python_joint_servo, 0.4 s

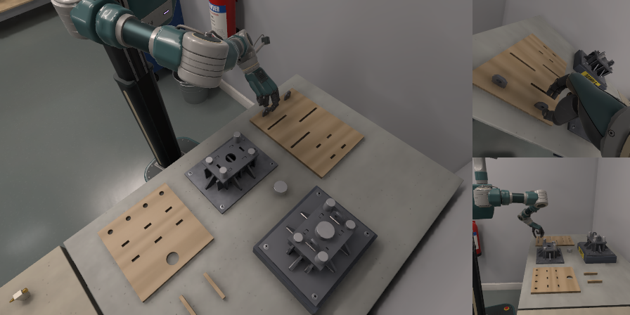R joints 88 -1 -120 105 -134 88 -47, 445 116 921, 8 -1 -100, 97 -24 8, 31, tips 15 24 124, 24 70 125, 6 70 125, -10 40 66, -21 39 59. Torso joints 782. Base. Camera 730 -512 1641, -30 44 -84, 85 53 -2
arm.servo_j([1.541, -0.022, -2.096, 1.839, -2.343, 1.537, -0.812])
arm.gripper.move(0.031)
arm.move_thumb(0.015, 0.024, 0.124)
arm.move_index(0.024, 0.070, 0.125)
arm.move_middle(0.006, 0.070, 0.125)
arm.move_ring(-0.010, 0.040, 0.066)
arm.move_little(-0.021, 0.039, 0.059)
torso.move(0.782)
base.move(0.000, 0.000, 0.000)

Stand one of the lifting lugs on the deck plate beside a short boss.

arm.servo_j([1.536, -0.023, -2.101, 1.835, -2.351, 1.533, -0.807])
arm.gripper.move(0.028)
arm.move_thumb(0.015, 0.027, 0.124)
arm.move_index(0.024, 0.068, 0.125)
arm.move_middle(0.006, 0.068, 0.125)
arm.move_little(-0.021, 0.039, 0.058)
